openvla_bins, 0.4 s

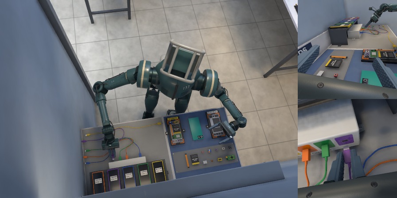R -245 387 1562, 9 90 43, -99 14 -9, 15. L 448 247 1544, -90 42 -12, -41 -70 59, 110. Base. Camera 2515, 5 -33 -94

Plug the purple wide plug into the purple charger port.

129 135 125 126 128 128 0 128 128 128 128 128 128 255 128 128 128
